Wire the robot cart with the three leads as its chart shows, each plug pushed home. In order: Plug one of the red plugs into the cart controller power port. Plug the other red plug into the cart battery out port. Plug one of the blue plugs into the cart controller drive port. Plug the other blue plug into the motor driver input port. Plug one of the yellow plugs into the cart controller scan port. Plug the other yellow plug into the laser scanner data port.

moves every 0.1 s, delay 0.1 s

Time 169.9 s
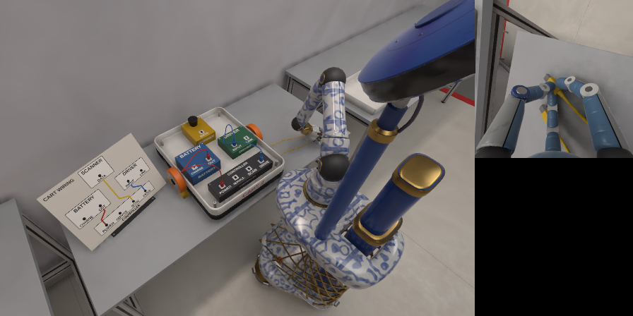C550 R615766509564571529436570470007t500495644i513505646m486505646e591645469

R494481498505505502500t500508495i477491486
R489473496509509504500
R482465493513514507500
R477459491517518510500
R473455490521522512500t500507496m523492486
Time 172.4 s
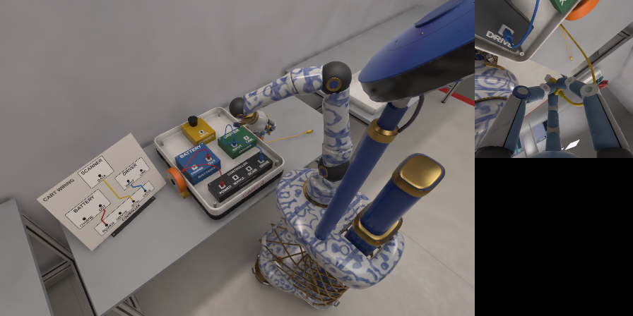C550 R528699452549578539545440566007t500495644i513505646m486506646e569609416

R466517463507512507500i474494485
R470524467505509505500
R475531472504506504500
R482535480502503503500t500503498
R488536486m525494485
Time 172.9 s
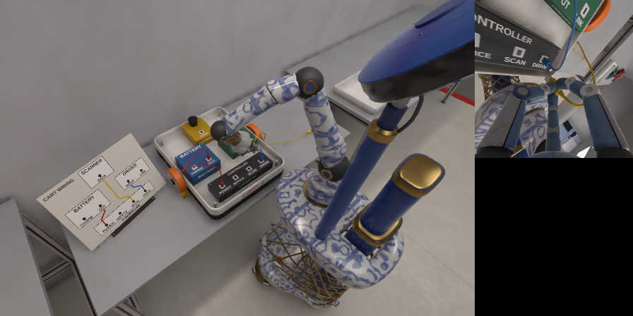C550 R513711435548578539560438550007t500495644i513505646m486506646e552616421

R494530492
R497523496t500503499i474495484e487512508
R499514498
R499508499
R500504500
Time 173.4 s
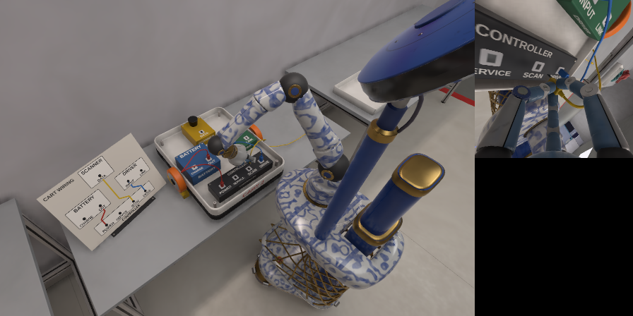C550 R510724431548579539561439550007t500495644i513506646m486506646e542624425

hold
Ri473495484
hold
hold
R499504499501500500500
R499508498502500500500
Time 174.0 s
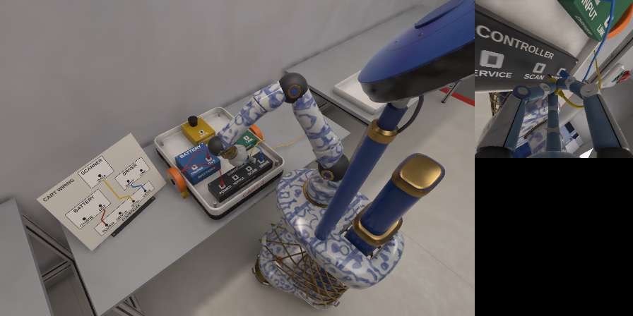C550 R510724431547579539561439550007t500495644i513506646m486506646e542624425

R498512498503500500500e489506495
R498513498503499500500e488505490
R499510499e491502490
R500506499e495500492
R502505500500500500500e498500494
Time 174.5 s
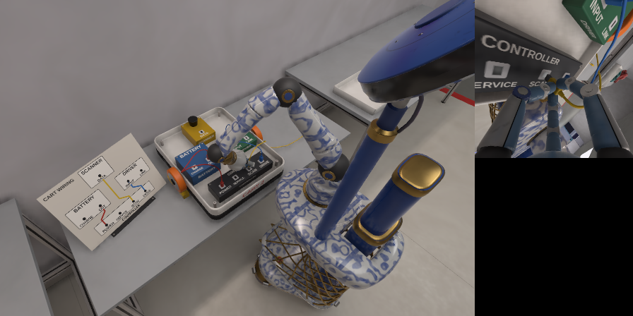C550 R509730431547577542561437548007t500495644i513506646m486506646e537626422

R502504500e499500495
R501503500e499500497
R500503500
R500503500
Rt500502499m526494484
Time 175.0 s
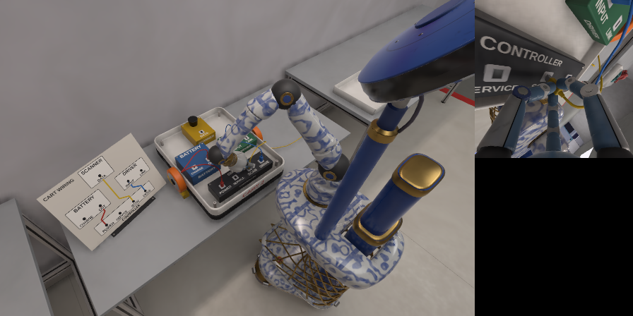C550 R510732431547577542561437548007t500495644i513506646m486506646e536626420

R500502500
hold
hold
hold
R500502501
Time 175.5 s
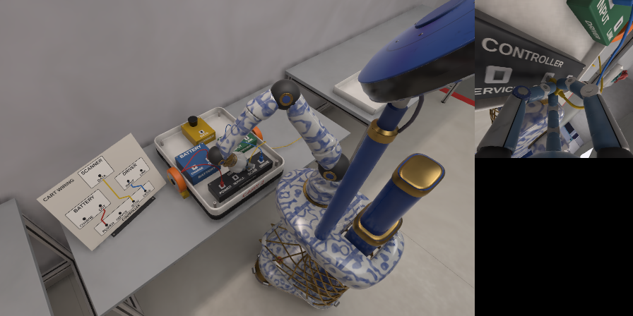C550 R510732431547577543561437548007t500495644i513506646m486507646e536627420

R500504501
R501505500
R501505500
hold
Ri479494488m520495489
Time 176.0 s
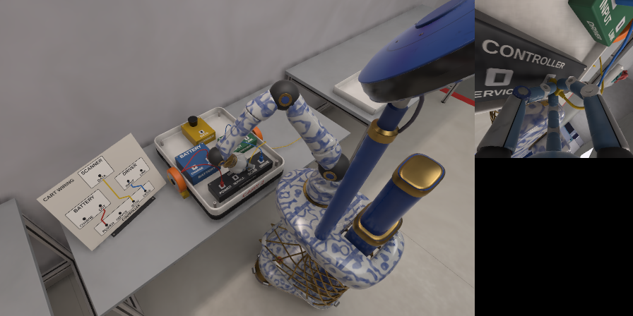C550 R510734431547577543561436548007t500496644i513507646m486507646e535627420

R501501501t500501500i493498497m507498497
R501500501t500499500i501500500m500499500
Rt500498500m499500500
R501499500t500499500i499500500m501500500
Rt500499500i499500499m500500499
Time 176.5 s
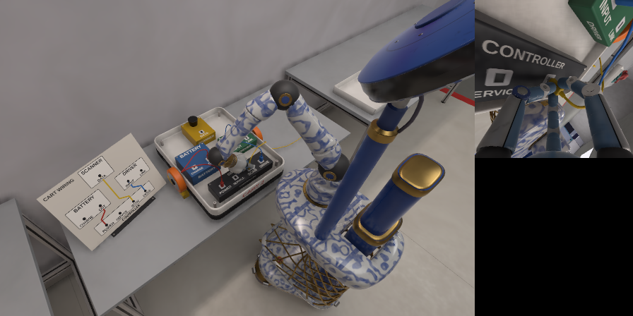C550 R510734431547577542561437548010t500495644i515507647m484508646e535627420

Rt500495500i502502499m498502499
Rt500485502i506505500m494505500
Rt500485502i506505499m493506500
R500500500t500490502i504503500m496503501
Ri499500500m500500501
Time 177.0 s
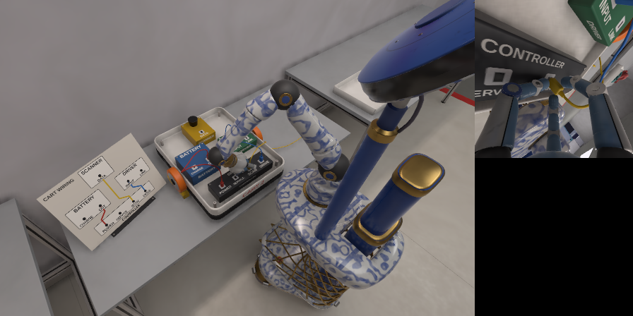C550 R510733431547577542561437548028t500481646i520511646m479512646e535627420

Rm503499501
Rm504498500
hold
hold
R501498501498500502500
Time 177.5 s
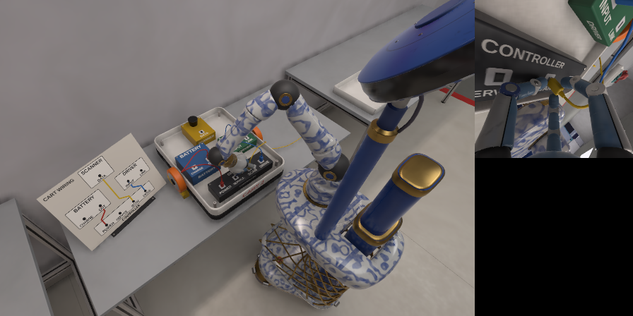C550 R510733431547577542561437548026t500479646i518511646m481511647e535627420

R501495501496500505500
R502491502493500508500
R503489502491500510500t500502500i498499500m502499500
R503491502492500509500t500504500i496498500m504498500
R502493501494500506500t500504500m504498500
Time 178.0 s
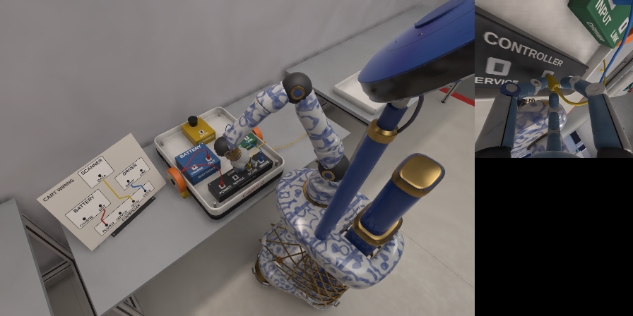C550 R510730431537586534567450554024t500480646i517510646m483510647e544621421

R500496501497500503500t500504500i496497500m504497500
Rt500504500i496497500m504497500
R500500500t500504500i496497500m504497500
Rt500504500i496498500m505498500
Rt500504500i496498500m504498500
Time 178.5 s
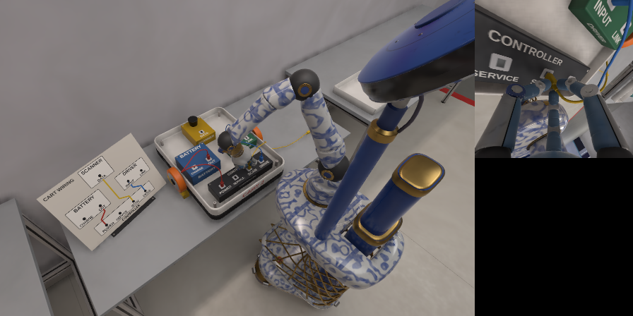C550 R510729431534589530569455556011t500487646i512507647m488506647e549618421

R500501500t500504498i494497497m506497497
Rt500509495i487492492m514492491
Rt500516491i478487485m522487484
R500503500t500516491i476487483m524487483
R500505500t500511494i479490486m521489486
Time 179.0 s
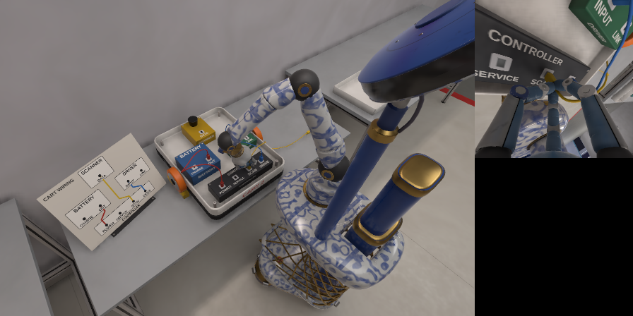C550 R510729431534589530569455556001t500494643i509503646m491504646e549618421

R500507500t500507496i484492490m516492490
R500509501t500502499i489495494m511495494
R500508501t500499501i494497497m507497497
R500509501
Ri493497497
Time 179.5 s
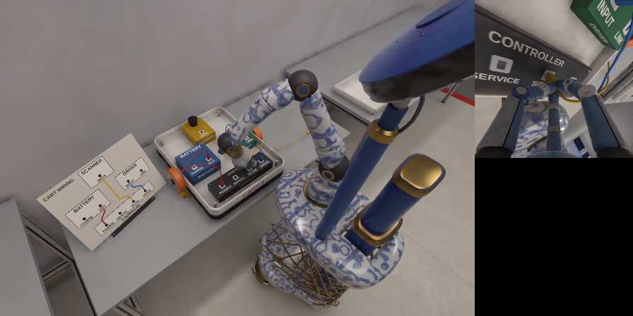C550 R510730431534589531569454556001t500495643i510505646m491505646e548619421

hold
R501508501
hold
R501507501
R501503502
R501499501
R501496501
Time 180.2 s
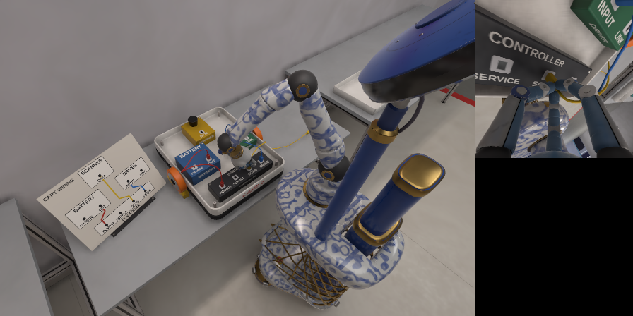C550 R510730431534589531569454556002t500494644i510505646m491505646e548619421

R500495500t500501499i492496496m508496496
R500496500t500503499i491496495m510496495
Ri490497495
R500499500t500498500i495500497m505499497
Rt500490502i503505500m497504500
Rt500485502i509508500m491508500
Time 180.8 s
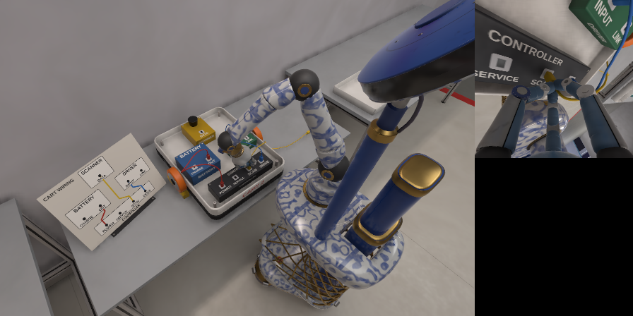C550 R510729431534589530569455556000t500494644i509502646m491502646e549618420

Ri510509501m490508501
Rt500493501i508506501m492506501
R500499500i504502501
Ri501500500m499501500
hold
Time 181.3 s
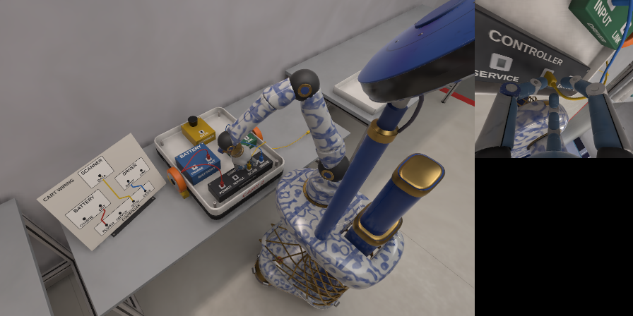C550 R510729431534589530569455556026t500479647i518511646m482511647e549618420

hold
R500499500t500494500i505503500m495503500
R500496500
R499489499
R498482498m498501500
R497474497e512493496
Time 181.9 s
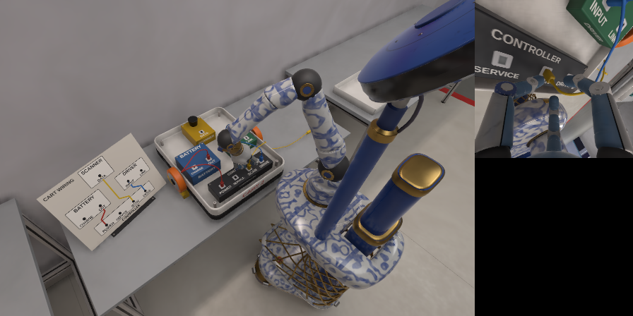C550 R510725431533589531569455556037t500473647i523513646m477513647e550617420

R498467498
R501464501499498498500
R505467504497494496500
R512476512495487494500
R520486521493479491500
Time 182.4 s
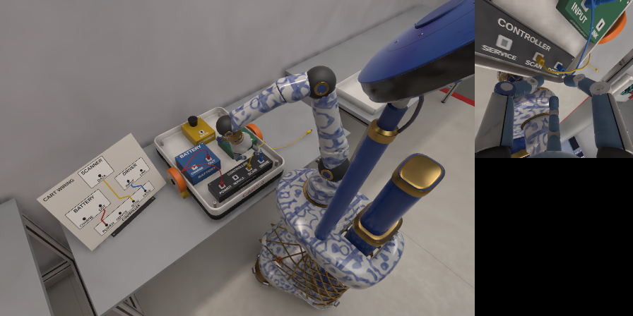C550 R510709432534589530564455562038t500473647i523513646m477514647e559612415

R529497529491472487500
R536505536489466484500
R540510540487463482500
R541513541486462481500
R541515541485462481500
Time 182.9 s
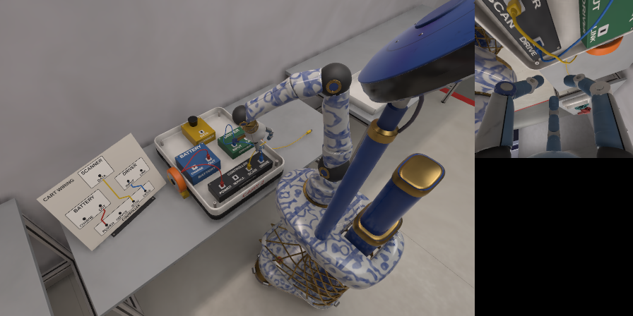C550 R528710450538586534506461592038t500473647i523513646m477513647e568609414

R542516542484462480500
R544518543484461479500e509502517
R545519545483460478500
R544519544482461478500
R542518542482463479500
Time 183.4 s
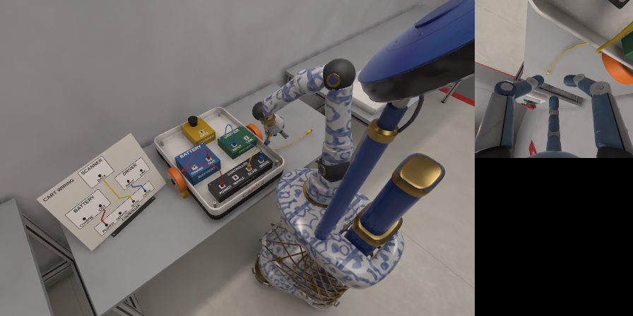C550 R551719473544581538434500575038t500473647i523513646m477513647e574609421

R541518542483464479500
R542518542483464479500
R542518541482464478500
R541518541482465477500
R540518541482466477500e513516532
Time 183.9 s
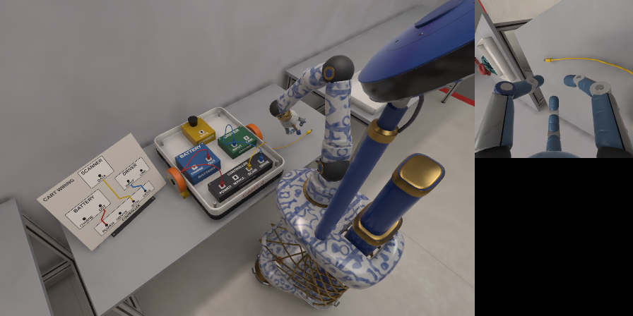C550 R573728495549576542413548513038t500473647i524513646m477513647e578614434

R539519540482468478500
R535523535484473481500
R527528528487478485500
R518534520492484489500
R511537513495489493500
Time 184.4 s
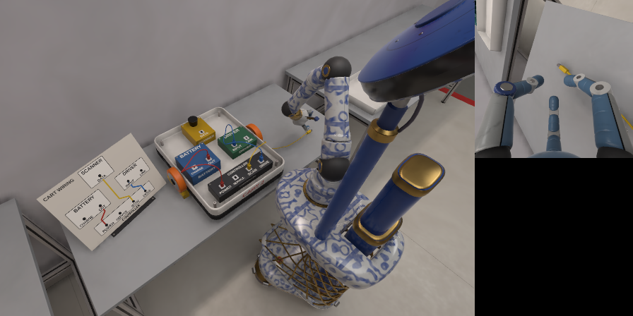C550 R591741514552572545441569458038t500473647i524513646m477513647e584624451

R505537506
R501533502500498499500
R499524500e500519516
R499514500
R500506500
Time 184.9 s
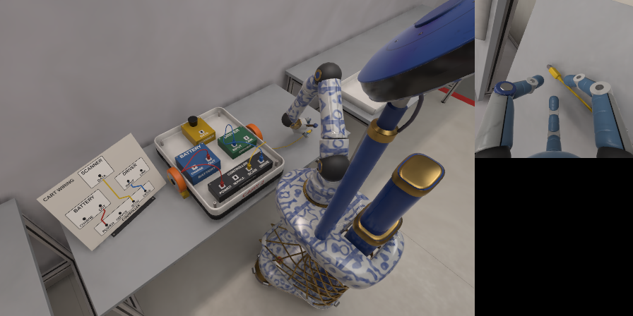C550 R593757516552571547448570452038t500473647i524513646m477513647e583637463

R499503500
hold
hold
hold
R505502504500502500500t500502499i498499499m502499499
R510505509500504500500t500509497i490495496m510494496
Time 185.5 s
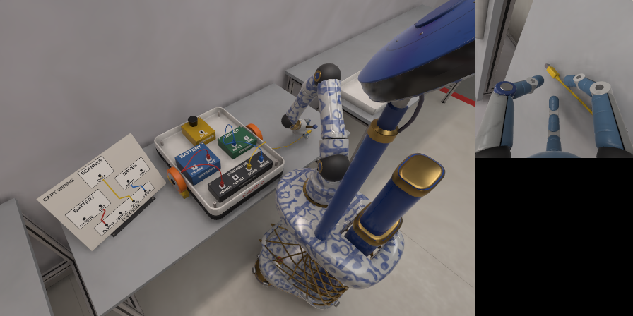C550 R593758516552571547448570452038t500473647i524513646m477513647e583638465

R514509513500505500500t500502499i498499499m502499499
R515512514500505500500t500508497i491495496m510495496
R510514510t500496502i504502503m496502503
R504514504501502500500t500497502
R501510501i505503503m494503503
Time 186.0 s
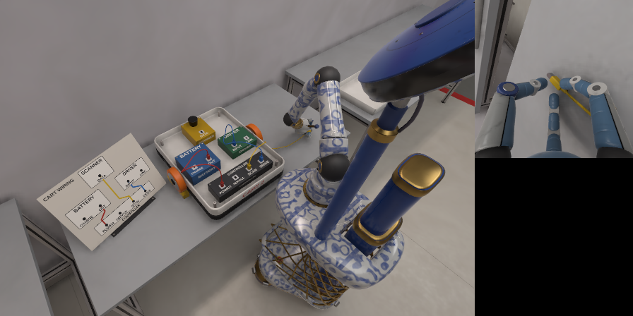C550 R599764522556571543444570456022t500480644i516510644m484509644e585644469

R500505501500500500500
R500503500
Ri502503501m498503501
Ri502504501m497504501
R501502500m497505501
Ri502505502
Ri502506502m497506502
Ri503506502m497506502
R500500500m496507502
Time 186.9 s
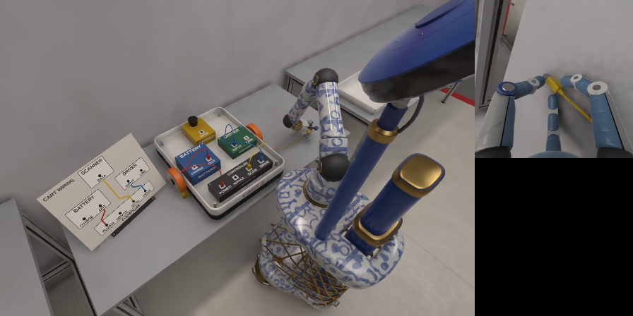C550 R600766522556571543444571457031t500475647i520510646m479510645e584646470

R499499499t500503500i500503502m500503502
R499499499t500505500i497499501m503500501
Rt500505500m503498501
Rt500505500i495497500m505498500
Rt500505500i495497500m505497500
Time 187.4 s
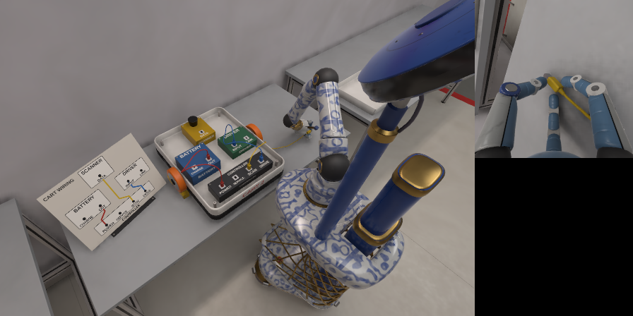C550 R599766522556571543444570457027t500480647i519511647m481511647e584646470

Rt500505500i495497500m505497500
Rt500505500i495497500m505497500
Rt500505500i495497500m505497500
Rt500505500m503498500
Rt500505500i499500499m501500499
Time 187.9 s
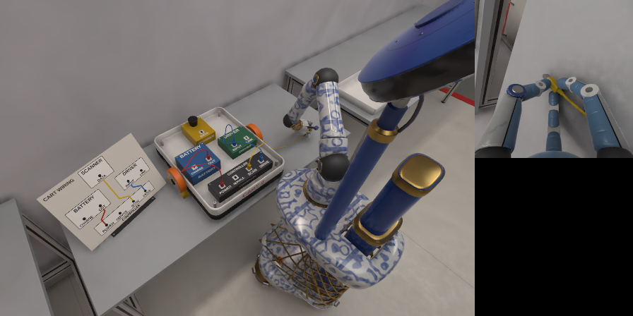C550 R599766522556571543444570457013t500487647i513507648m486507648e584646470

Rt500505500
Rt500502498i493497497m507497497
Rt500504497i488494495m511494495
Rt500504497m511494495
Rt500505497i488495494m512495494
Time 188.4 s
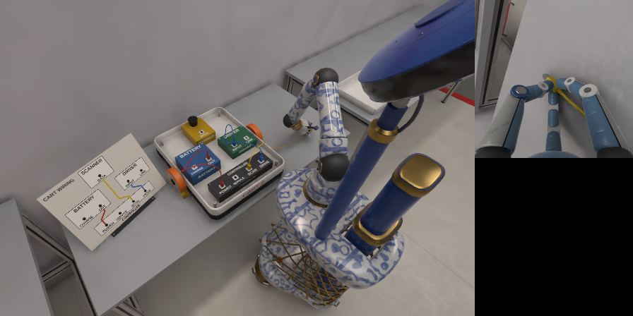C550 R599766522556571543444570457008t500491646i512505647m487506647e584646470

Rt500506497i488495494m513495494
Ri486495493m514495493
Rt500506497
Rm514495493
Rt500508496i483493491m517494491
R500499500t500509495i482493489m518493490
R500497500i481492489m519493489
R499493500500500501500t500509495i480492488m521492488
R498487500501501502500t500509495i479491487m522492487
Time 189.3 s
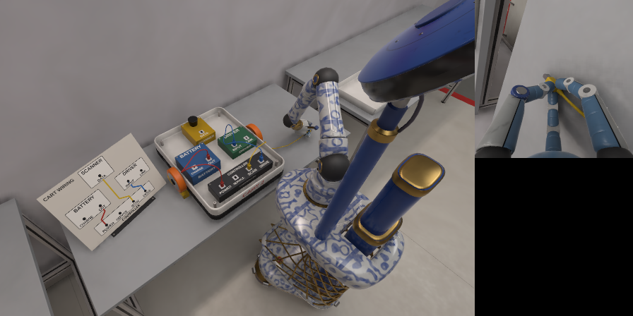C550 R599765522556571543444570457005t500493645i511505647m488505647e584645470

R494479499503502504500t500510494i478491486m523491486
R488472498505504508500i476491485m524491485
R481464497506507513500t500510494e509469476
R476459497508509516500e510466470
R472456497509510519500
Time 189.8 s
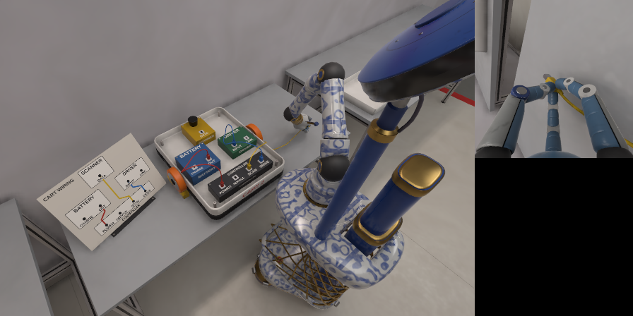C550 R594753521550575544433566465004t500494644i511505647m488505647e586634462

R468454496509512521500
R465452495509513523500
R462452495509514525500t500509495i475491484m525491485
R458456494507514524500
R456461494505513523500
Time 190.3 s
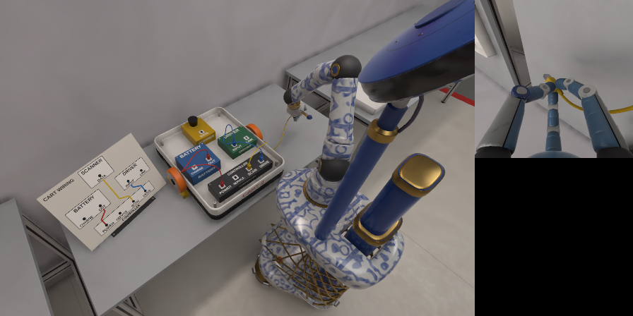C550 R576728519529582549408538491004t500495644i511505647m488505647e588617441

R453466493504512522500i475492485m524492486
R451469492503512522500
R450470492502512522500
R450470492501512522500t500508496m525492485
R449470491500512522500e498496489
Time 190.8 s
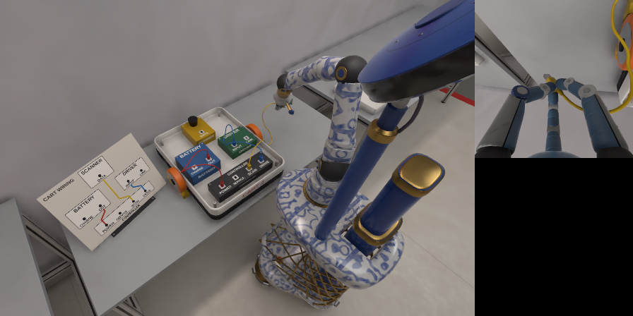C550 R551710515507586551401499516004t500495644i511505647m488506647e586610428

R449471491499512521500e498497493
R450473492499512521500t500507496i474492484e496498495
R449477491498511520500
R449482490498510518500
R449488489498509516500
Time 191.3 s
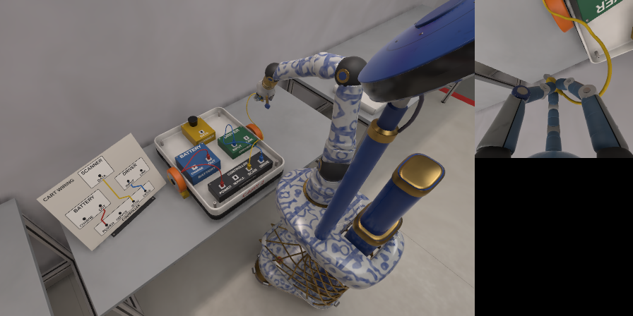C550 R523695509486585550414464537004t500495644i511505647m488506647e583609424

R447495488498507514500t500506497i474493484m526492484
R446501487498506512500
R446505486498506511500
R445505485497505511500
R443506485497505511500t500505497m526493484
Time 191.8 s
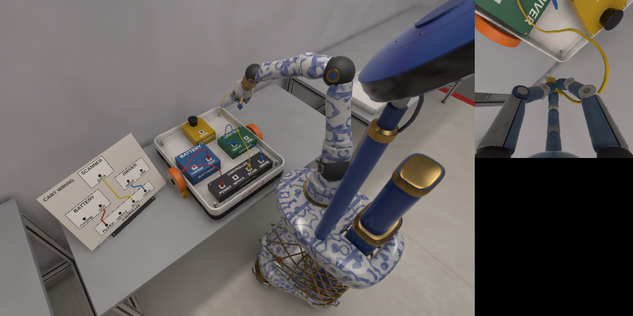C550 R495693502473583550431448550004t500495644i511505647m488506647e575612429

R442507485497505511500e472514515
R445511485498505510500i473493483e471516513
R451516486498504508500t500505498
R458524487499503506500
R465530488499502505500t500504498
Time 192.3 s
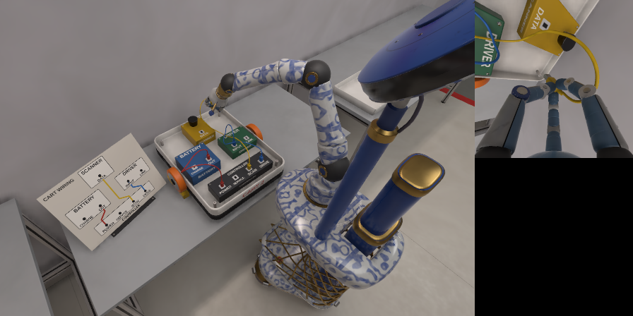C550 R466699494464580548446441560004t500495644i511505647m488506647e559620436

R475536490
R484538493t500511493i478488485m522488485
R491533496
R495526498
R499516499
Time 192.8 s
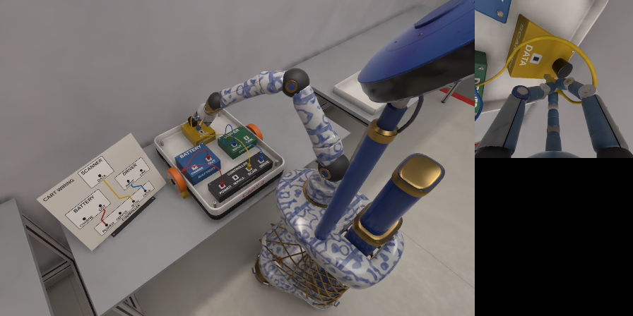C550 R453717489462580547450439562004t500495644i511505647m488505647e546628438

R500509499
R501504501
hold
R500500500
hold
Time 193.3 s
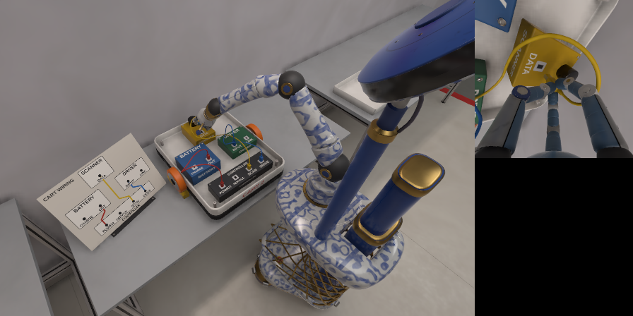C550 R453722489462579547450439561004t500495644i511504647m488505647e543630438

R500500500500500501500
hold
hold
R501503498502500501500
R501507496503500502500
R501510495504499503500
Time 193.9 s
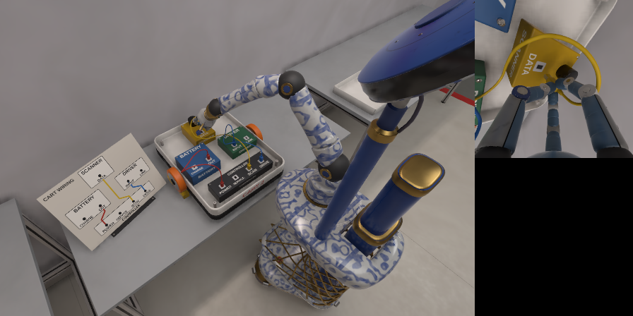C550 R453722489461578548451438561004t500495644i511504647m488505647e543630437

R502512496503499503500
R501509497
R501506499
R501505501
R500504502
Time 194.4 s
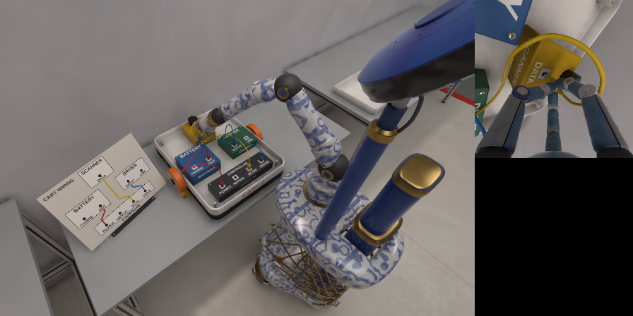C550 R453727487457575551452434558004t500495644i511504647m488505647e540629433

R500503502
R500504501
R500505501500500500500
R499506501
hold
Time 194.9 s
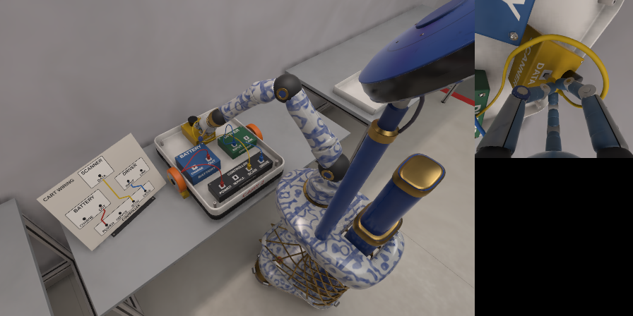C550 R453728487457575551452433558004t500496643i511505647m488506647e539630433

R499505501
hold
hold
R499502501
R499499501
